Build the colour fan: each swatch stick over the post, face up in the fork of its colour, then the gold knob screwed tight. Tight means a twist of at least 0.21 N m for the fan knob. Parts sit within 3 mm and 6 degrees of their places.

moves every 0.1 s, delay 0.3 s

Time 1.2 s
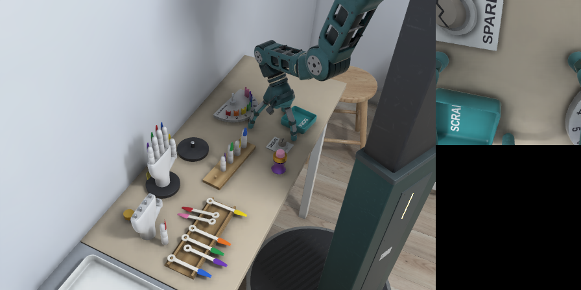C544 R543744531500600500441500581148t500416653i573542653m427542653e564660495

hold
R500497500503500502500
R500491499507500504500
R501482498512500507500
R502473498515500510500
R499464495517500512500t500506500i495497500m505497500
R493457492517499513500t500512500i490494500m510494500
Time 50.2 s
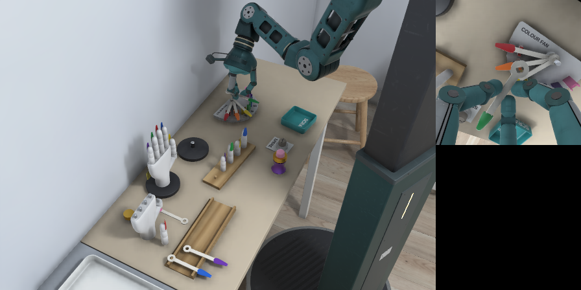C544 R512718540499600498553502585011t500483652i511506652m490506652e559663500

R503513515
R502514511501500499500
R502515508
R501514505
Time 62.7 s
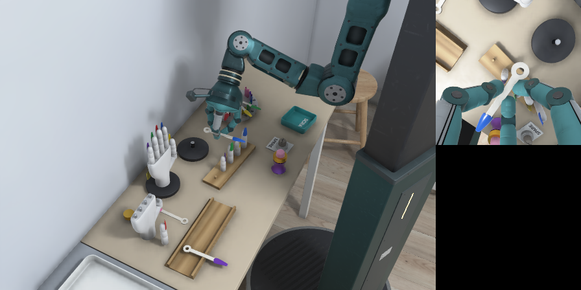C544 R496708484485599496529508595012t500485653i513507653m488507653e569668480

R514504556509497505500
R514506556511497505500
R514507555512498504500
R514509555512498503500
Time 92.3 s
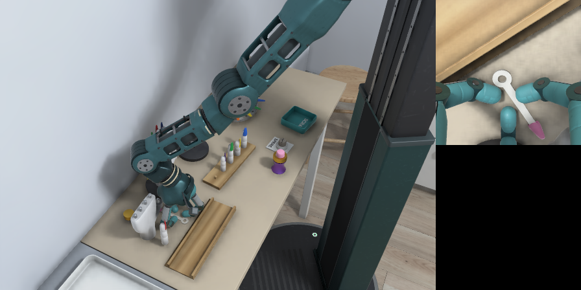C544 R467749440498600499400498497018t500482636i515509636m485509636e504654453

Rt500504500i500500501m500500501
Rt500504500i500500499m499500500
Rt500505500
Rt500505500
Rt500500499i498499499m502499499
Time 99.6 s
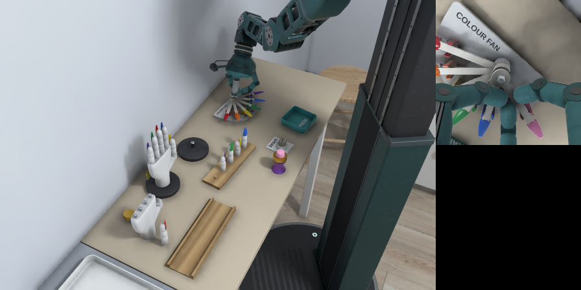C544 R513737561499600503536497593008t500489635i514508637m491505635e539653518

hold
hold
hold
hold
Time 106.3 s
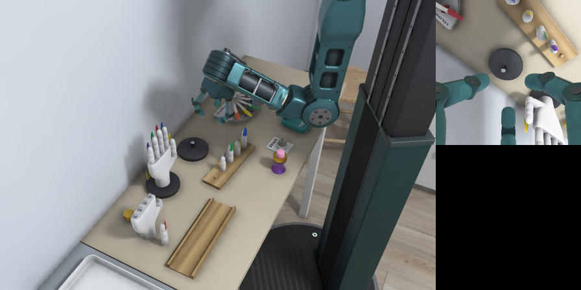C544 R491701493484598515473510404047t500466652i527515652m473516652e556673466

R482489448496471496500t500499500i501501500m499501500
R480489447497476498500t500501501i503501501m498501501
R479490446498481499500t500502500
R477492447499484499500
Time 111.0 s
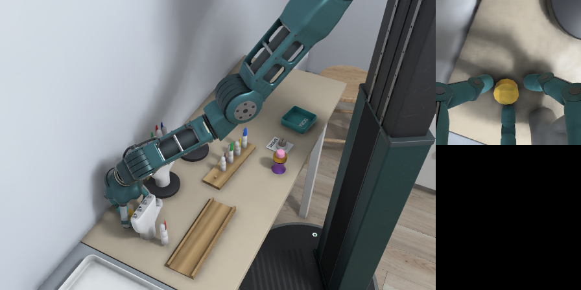C544 R435744438499600500589501454042t500471652i526515652m475515652e506655448

Rt500505500i496497500m504497500
Rt500505500i496497500m504497500
Rt500501500i499499500m501499500
Rt500503498i494497497m506497497
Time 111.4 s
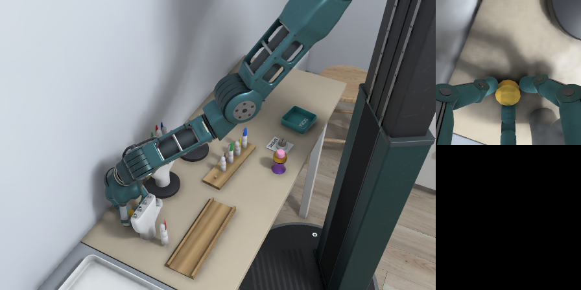C544 R435744438500600500589500454030t500477652i520512653m480512653e505654449

Rt500507496i490494494m511494494
Rt500510495i487493493m513492493
hold
R500499500i489494495
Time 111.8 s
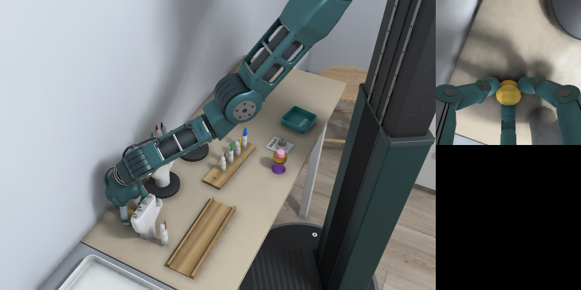C544 R435744438500600500589500454027t500478653i519511653m481511653e505654449

R500496500
R500492500
R501489500
R501486499
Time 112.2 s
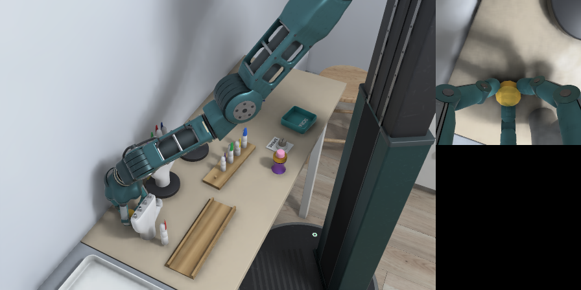C544 R435744438500600500589500454024t500480652i518510652m482510652e505655449

R503485499
R502487499
hold
hold
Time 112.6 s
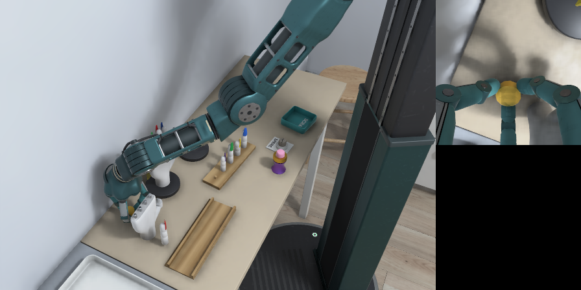C544 R435740438500600500589500454024t500480652i518510652m482510652e509657450

R500500500
hold
hold
R500497500
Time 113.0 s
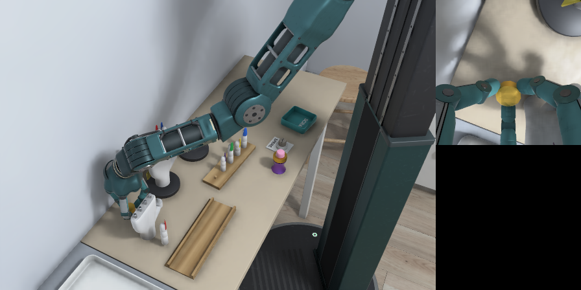C544 R436736438500600500589500454024t500480652i518510652m482510652e511659450

R500491500e500492500
R500484500e500483500
R500480500e499478500
R500484500e499483500
R500492500e499491500
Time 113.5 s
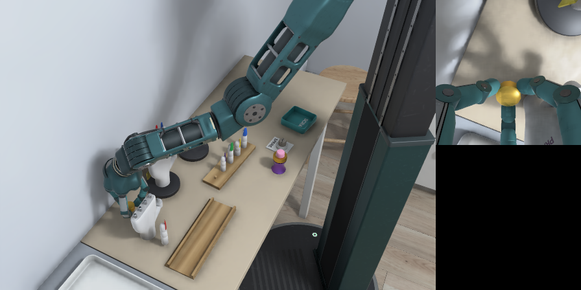C544 R436734438500600500589500454024t500480652i518510652m482510652e511658450

hold
hold
hold
hold
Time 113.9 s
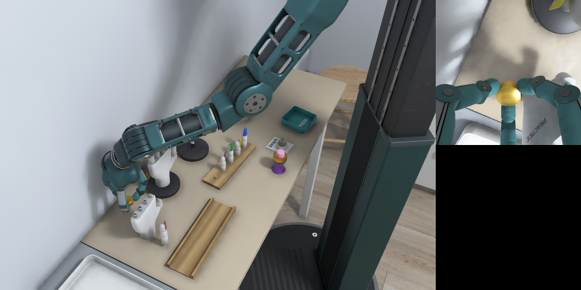C544 R436729438500600500589500454024t500480652i518510652m482510652e511651450

R502492499
R503483499
R504473498
R507467498
R516460499500502500500
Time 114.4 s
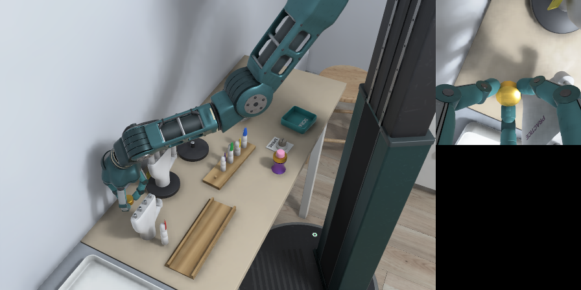C544 R436727437500600500589500454024t500480652i518510652m482510652e511651450

R526459503500505499500
R538464507500508499500
R547471510500511499500
R552478515500516499500
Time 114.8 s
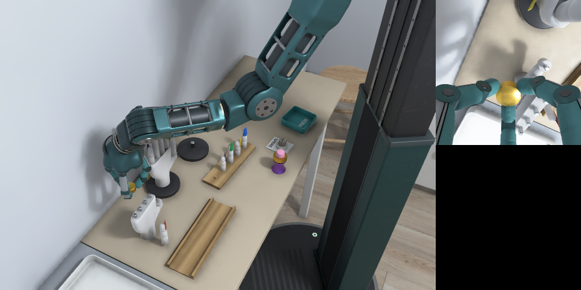C544 R440713437499600500588501452024t500480652i518510652m482510652e517655451

R550482520500520499500
R545487526500526499500
R537492531500531499500
R527499535501534499500
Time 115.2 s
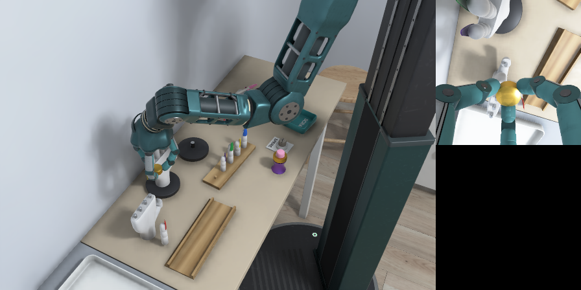C544 R459701442499600500578500437024t500480652i518510652m482510652e530661455

R519505538501534499500
R515509544501531499500
R516510550500526499500t500508497i489494495m513492493
R518510553500519500500
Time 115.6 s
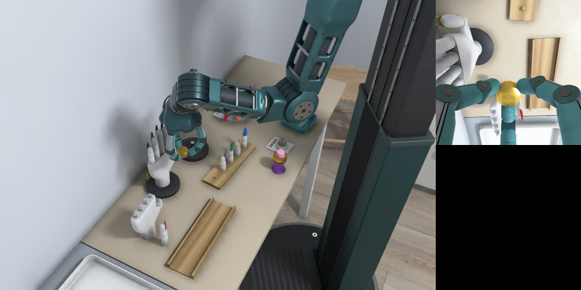C544 R473699454499600500545500411024t500480652i518510652m482510652e539664459

R519510554501513500500
R520510554
R520511554501502500500
R520511554
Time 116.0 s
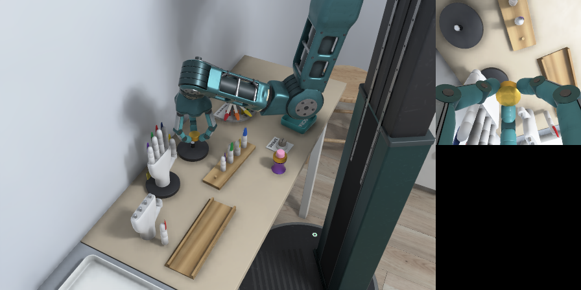C544 R480703474499600499513499401024t500479652i518510652m482510652e544665464

R520510554501498500500
R519510554501496500500i489494495m512492493
R519511555501495500500i489494495m512492493
R518511555501495500500m512492494
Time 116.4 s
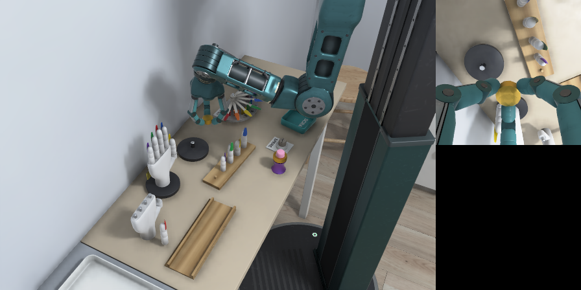C544 R488707496500600499509499400024t500479652i518510652m482510652e552666466

R518512555502495500500i489494495m512492494
R516513555502495500500i489494495m512492494
R515513555501494500500i489494495m512492494
R514513554501494500500i489494495m512492494
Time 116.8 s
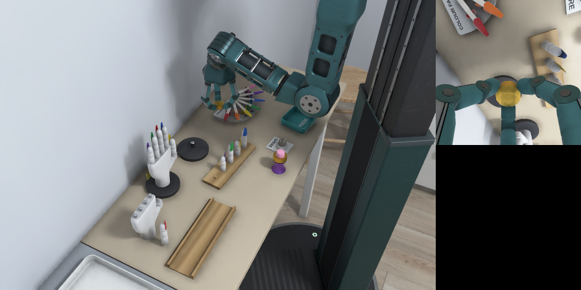C544 R496711518500600499515499401024t500479652i518510652m482510652e554666467

R513513552501494500500i489494495m512492494
R511513545501494500500m512492494
R509511538501495500500m512492494
R507510528502496500500m512491494
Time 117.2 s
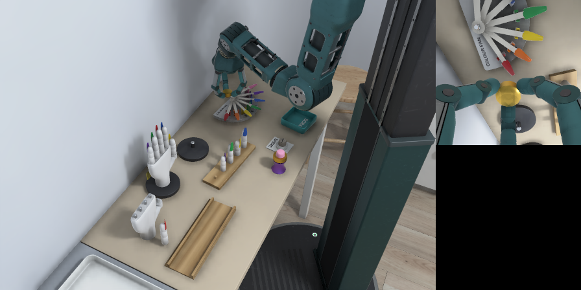C544 R503717540500600499522499403024t500479652i518510652m482510652e550665472

R505509521m512491494
R503511514501498500500t500509496m512491494
R502513510m512491494
R502514506500499500500m512491494
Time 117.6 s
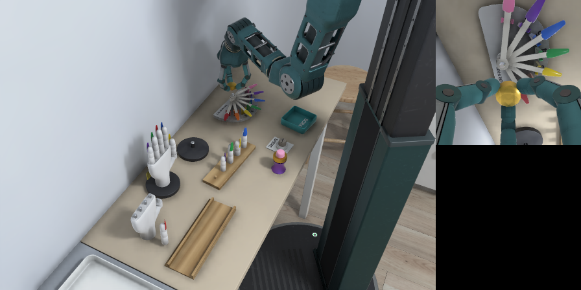C544 R506722554500600500529500404024t500479652i518510652m482510652e546664481

R501512504m512491494
R500508501m512491494
Rm512491494
R500500499m512491494
